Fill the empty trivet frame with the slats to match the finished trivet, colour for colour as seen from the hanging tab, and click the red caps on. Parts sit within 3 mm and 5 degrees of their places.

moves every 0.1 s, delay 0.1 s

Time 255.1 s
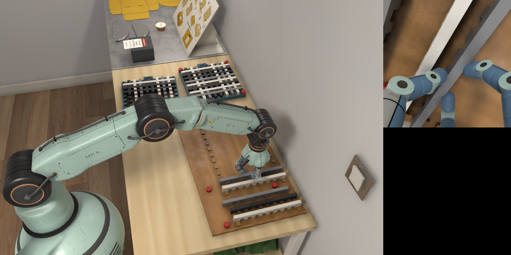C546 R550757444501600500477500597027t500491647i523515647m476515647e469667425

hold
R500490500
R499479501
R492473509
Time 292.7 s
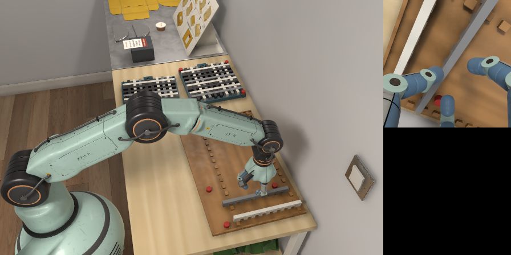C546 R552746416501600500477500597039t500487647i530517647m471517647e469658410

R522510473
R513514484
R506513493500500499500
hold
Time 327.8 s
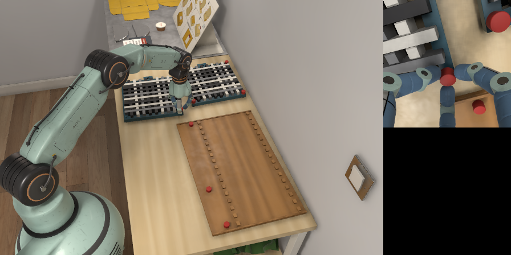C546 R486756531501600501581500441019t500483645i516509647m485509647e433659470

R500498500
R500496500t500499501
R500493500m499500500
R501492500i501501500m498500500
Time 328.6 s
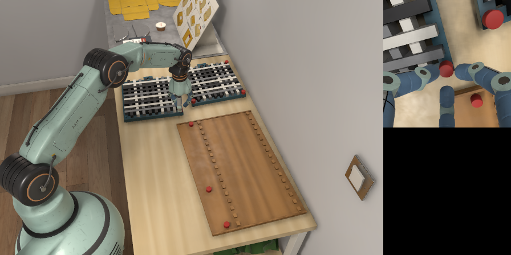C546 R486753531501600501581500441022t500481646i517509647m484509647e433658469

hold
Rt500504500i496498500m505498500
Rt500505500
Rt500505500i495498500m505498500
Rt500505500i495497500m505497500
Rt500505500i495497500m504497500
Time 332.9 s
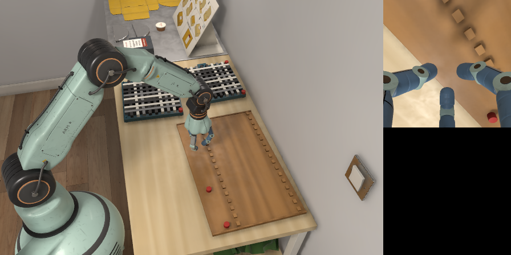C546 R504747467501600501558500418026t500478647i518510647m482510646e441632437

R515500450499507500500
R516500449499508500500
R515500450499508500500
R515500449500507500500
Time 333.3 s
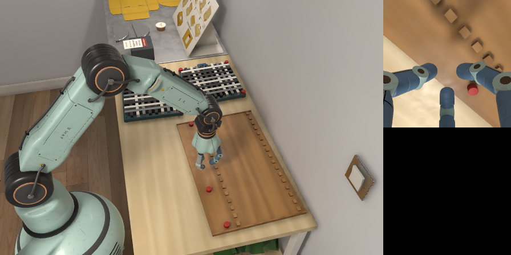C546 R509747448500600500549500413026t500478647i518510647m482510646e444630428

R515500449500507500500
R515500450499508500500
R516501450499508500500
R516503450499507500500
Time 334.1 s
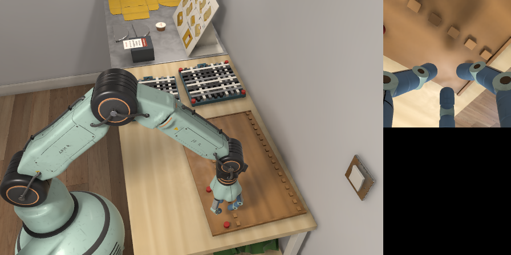C546 R521749404500600500529500404026t500478647i518510647m482510646e453633405

R504517487499502500500
R501512495
hold
hold
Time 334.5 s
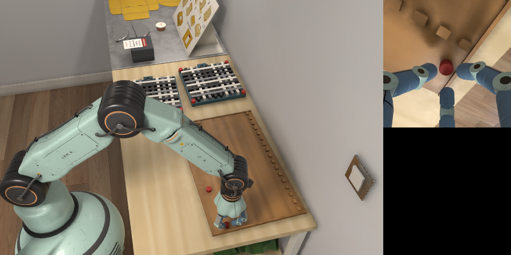C546 R524755396500600500525500403026t500478647i518510647m482510646e457637401

hold
R500504501
R501507501
R501509501
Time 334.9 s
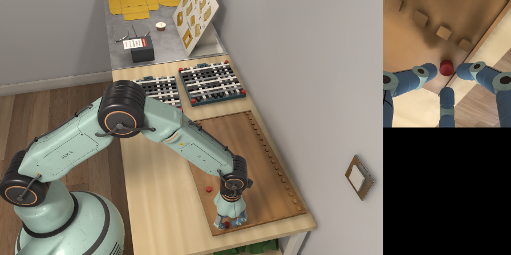C546 R523756397500600499525499403026t500478647i518510647m482510646e457637402

R500509500
R499508500
R500506500
hold
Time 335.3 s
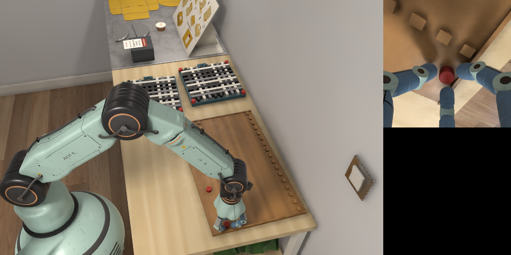C546 R523759397500600499525499403026t500478647i518510647m482510646e459639402

hold
R500500500
hold
Rt500502500i499500500
R500499500t500504499i495497498m504498498
Rt500503500i497499500m503499500
Rt500503499i496498498m504498499
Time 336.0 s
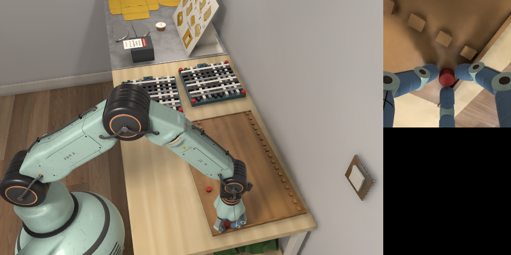C546 R524760397500600499525499403022t500481646i516509646m484509646e459639402

Rt500501501i500500501m500500501
R499500502t500503499i497498499m502498499
R499500505t500504498i495497498m504498498
R499500506t500503498i496497498
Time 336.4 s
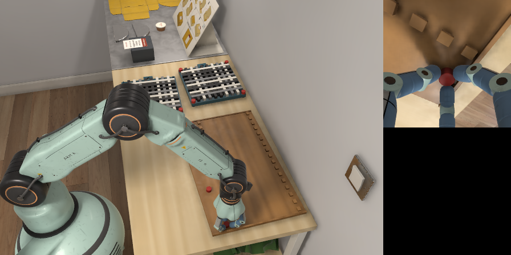C546 R523760397500600500525499403017t500483646i514508646m485508646e458639402

R499500505t500502499i497498499m502499499
R499500503m503498499
Rt500503500i496498499
Rt500503499i496498498
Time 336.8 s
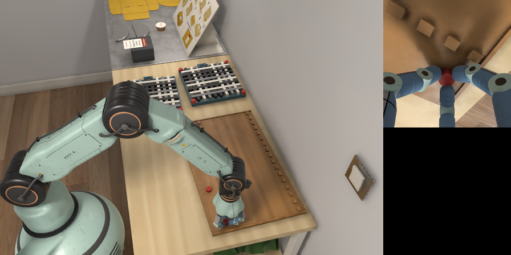C546 R523760399500600499525499403016t500484646i513508646m486508645e458639403

hold
Rt500501499i498499499m502499499
Rt500501500i500499500m501500500
Rt500499500i501500500m499501500
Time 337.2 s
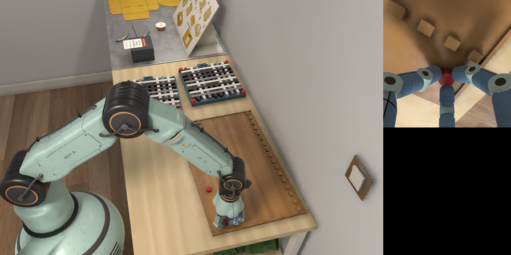C546 R523760399500600499525499403016t500484646i513508646m486508646e458639403

Rt500497500i503502500m497502500
Rt500497500
hold
Rt500498500i502501500
Ri502501500
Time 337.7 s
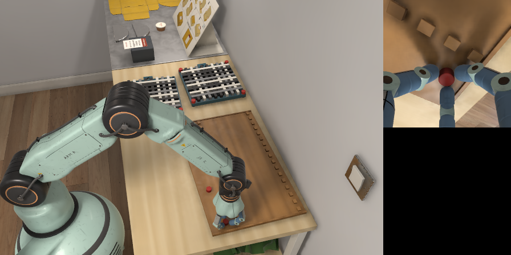C546 R523760399500600499525499403024t500480646i516510646m483510646e458639403

Rm499500501
R500501500
R500503500i501500501
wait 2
Rm500501500
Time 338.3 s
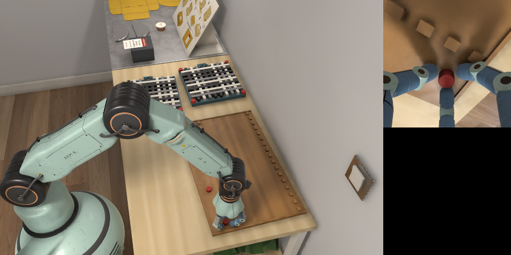C546 R523760399500600499525499403026t500479646i518511647m482510647e459639403

hold
Rt500504501i496497500m505498500
hold
R500499500t500504500i495497500m504497500
Rt500506500i495497500m505497500
R500497500t500501500i495497500m501499500
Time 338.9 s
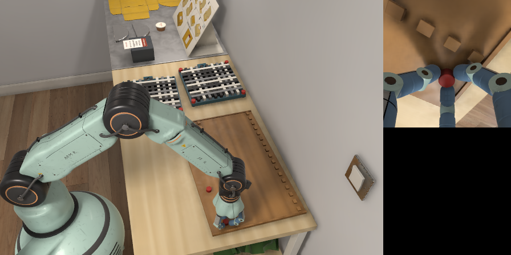C546 R523760399500600499525499403018t500483647i514508647m486509647e458639403

R499489501t500503498i495498497m505497497
R497480504500499500500t500508495i489494493m511493493
R488476515500496500500t500513493i485491490m517490490
R478476528500492500500t500514493i485491490m516490490
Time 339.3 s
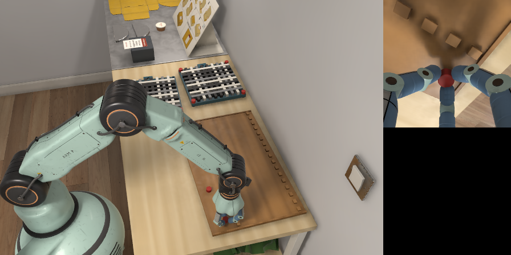C546 R522756400500600500526499403015t500484647i512507647m487508647e456636403

R471482536500490500500t500513494
R467489540500488500500
R465494543500487501500i486492492
R465497544500487501500
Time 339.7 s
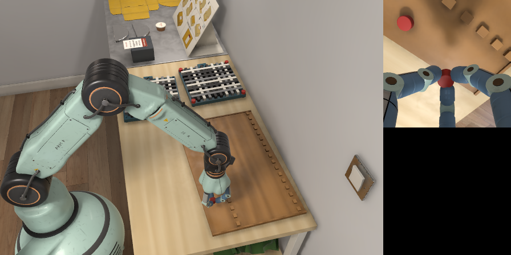C546 R511748415501600499539499408013t500484646i512506646m487508646e446627412

R466499543501488501500
R465500543501488501500
R465500543500487501500
R465500543500487500500
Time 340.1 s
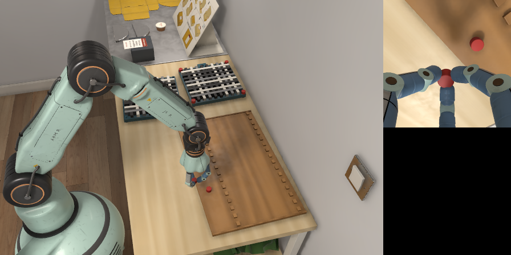C546 R497747434500600500556499417014t500484646i512507646m487508646e436622422

R465500543501488500500
R466500542501488501500
R466500543501487501500
R466500543501487501500
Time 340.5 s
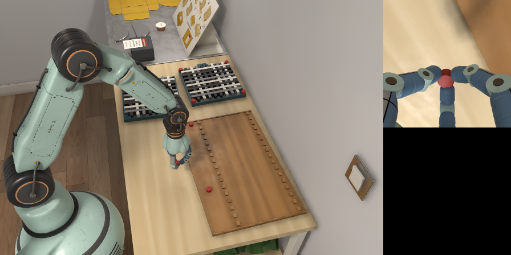C546 R482747453501600499571499429013t500484646i512507646m487508646e427620431

R466500543500488500500
R465500543500488500500
R465500544501488501500
R465500544501487501500
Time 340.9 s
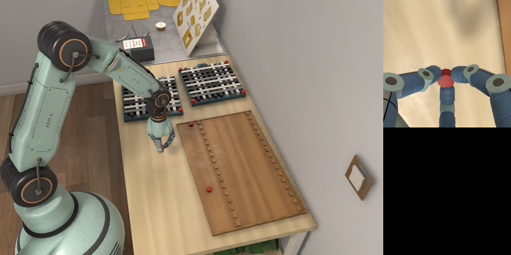C546 R467747472501600499583499444013t500484646i512507646m487508646e418620440

R466500543501487500500
R465500543501487500500
R465500544501488501500
R465500544500488501500
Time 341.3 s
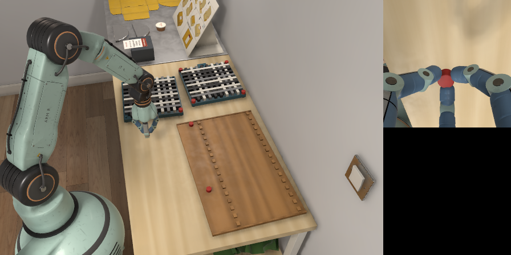C546 R452747491501600500592499461013t500484646i512507646m487508646e410621448

R466502543500488501500
R467504542501487500500
R469505539501488500500
R472507535501490501500
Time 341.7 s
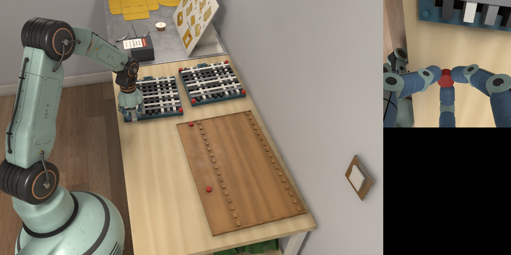C546 R438748510501600500598499478013t500484646i512507646m487508646e403625457

R480512525501493501500
R490516513500496500500i487491492m515489490
R496511505
hold
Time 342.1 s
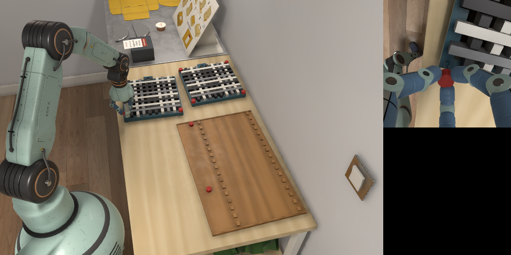C546 R429753522501600500599499489013t500484646i512506646m487507646e400631464

hold
hold
R501502501
R502504502501500500500
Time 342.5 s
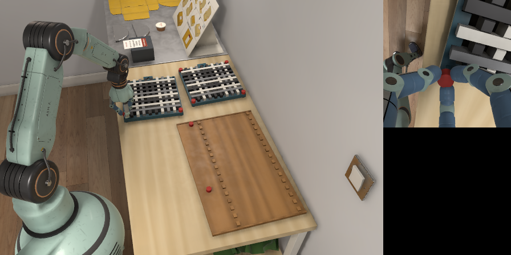C546 R429753522501600500599499490014t500484646i512506646m487507646e400632465

R501504501
R500504500
R500504500
R500504500
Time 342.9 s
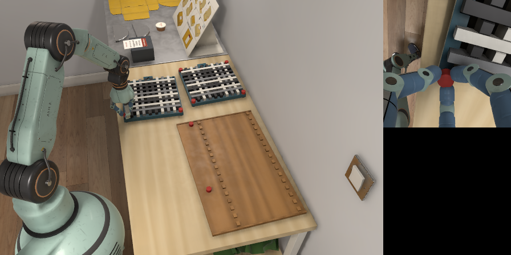C546 R429755522501600501599499490014t500484646i512506646m487507646e400633465

R500503500
hold
hold
hold
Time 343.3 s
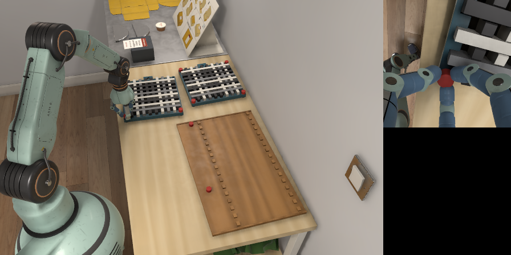C546 R429756522501600501599499490014t500484646i512506646m488507646e401633466

Rt500507497i493496497m507494496
Rt500501500i499500500m501500500
Rt500498500i502501500m498501500
Rt500497500i503501500m498501500
hold
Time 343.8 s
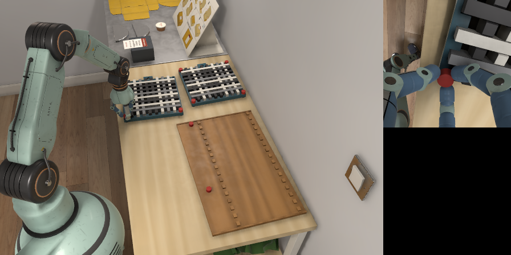C546 R429756522501600501599499490017t500482647i513507646m486508647e401633466

hold
Ri502501500
Rt500501500i502502500
R500498500
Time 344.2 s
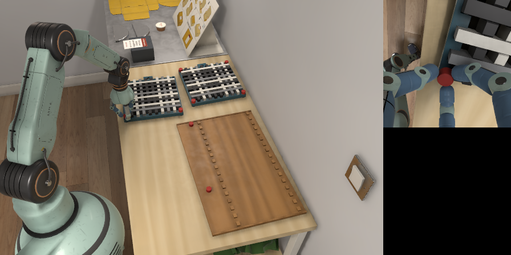C546 R429756522501600501599499490019t500480647i514507646m485508646e401633466

R500496500
R500494500
R500492500
R500493499m499501500
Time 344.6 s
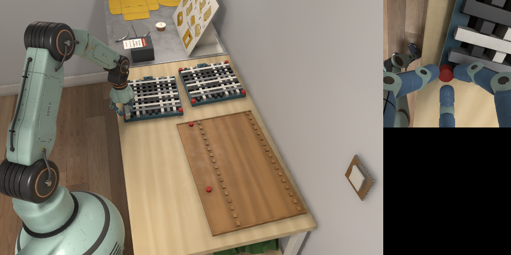C546 R429754522501600501599499490020t500481647i516508646m485508646e400632465

Rt500499500i501501501
Rm498501500
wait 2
Rt500506500i495498500m504498500
hold
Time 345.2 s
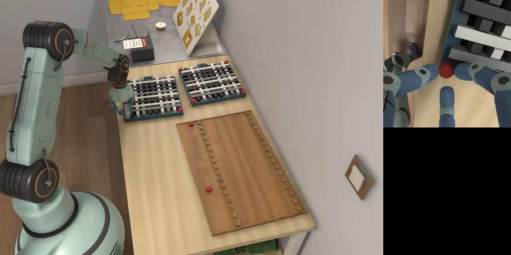C546 R429753522501600501599499490023t500480647i517509647m483510646e400631464

Rt500506500i495498500m504498500
Rt500506500i495497500m504498500
Rt500506500i495497500m504498500
Rt500506500i495497500m504498500
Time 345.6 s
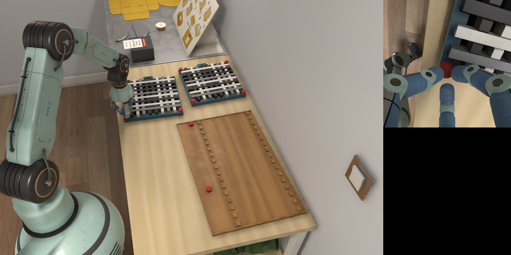C546 R429753522501600501599499490011t500488647i511507647m487507647e400631464

Rt500506500i495497500m504497500
Ri495497500m504497500
R500501500t500503499i496497499m505497500
R500503500t500503498m502499499
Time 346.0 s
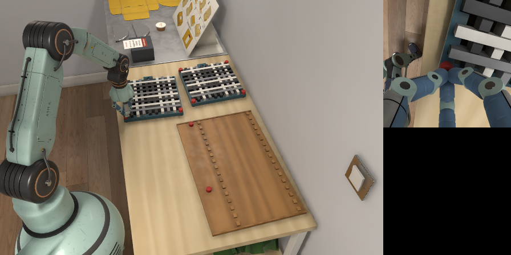C546 R429753522501600501599499490000t500493648i507505648m492505647e400631464

R500505500t500506497i493496496m505497497
R500507500i493495496
R499510500t500511495i487492492m512493493
R499513500t500522486i473484478m526485480
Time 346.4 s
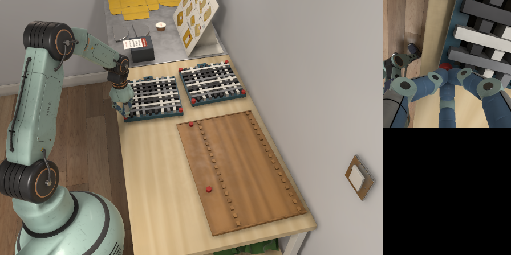C546 R429754522501600501599499490000t500494647i506504648m492504647e400632465

R500516499t500532475i463477461m536479463
R500518498t500532474i462476459m536479461
R500519498t500531475i463477460m536479462
Rm535479463
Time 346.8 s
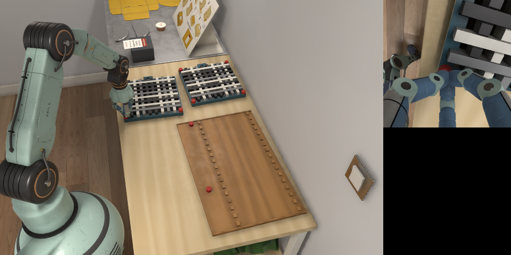C546 R429754523501600502599499490000t500496646i504505646m494504646e400632465

R500515497498500501500i463477461
R500509497
R499502497
R499495497
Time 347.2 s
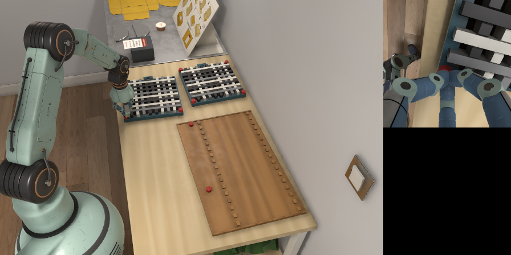C546 R429754523501600502599500490000t500496646i504505646m494504646e400632465

R499492498
R500494500
hold
hold
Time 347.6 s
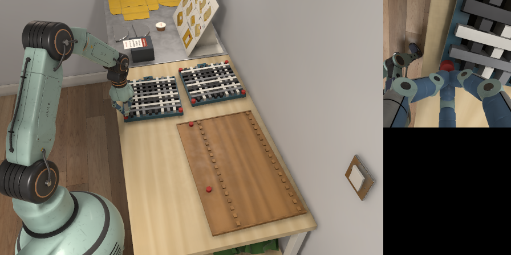C546 R429752522500600501599500490000t500496646i504505646m494504646e400631464

hold
R504493495t500527479i467478466m532481468
R510486489t500510490i483488484m517490485
R520488479t500489499i506502498m495503498
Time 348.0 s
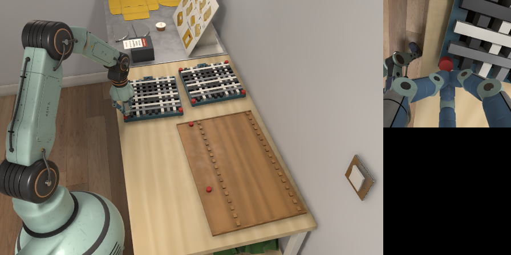C546 R431749520500600501599500490000t500495646i504504646m494503646e400629462

R530493469t500482500i515508500m487509501
R536496462t500485502i514509502
R538498460i511506503m490506503
R538499460i504502501m496502501
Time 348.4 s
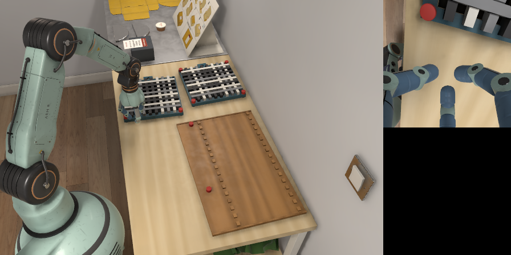C546 R443747507500600501599500490024t500479646i516511646m483511646e405625456

R537500461
R537500460
R538500459499499499500t500501500
R537500461i500499500m501499500
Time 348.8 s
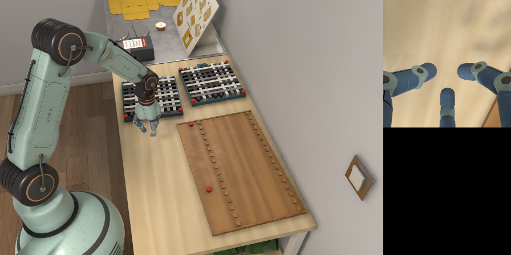C546 R459747489500600501599500490028t500478647i519512647m481512647e413622448

R537500460
R538500460
R538500460
R538500460
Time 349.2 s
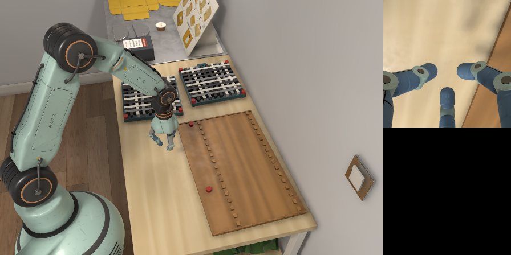C546 R475747471500600501600500491027t500479646i519511647m482511647e422621440

R537501460
R538501460
R538501461
R537502461
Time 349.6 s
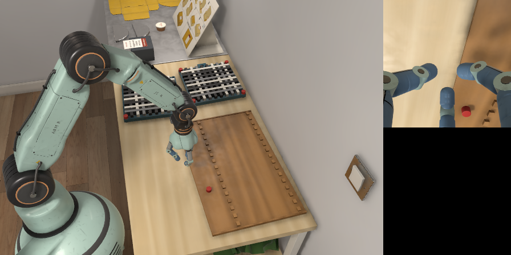C546 R491747453500600500600500491027t500479646i519511647m482511647e432623432

R538504460
R536507463
R531509467
R521514478
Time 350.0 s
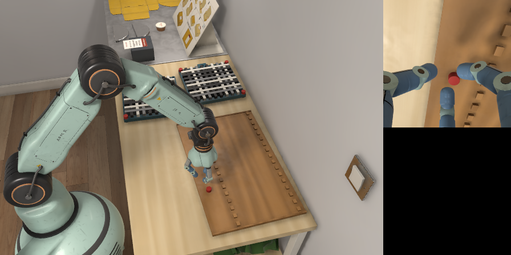C546 R507749436500600500600500491027t500479646i519511647m482511647e442627424

R510517489
R503512497
hold
R500500500
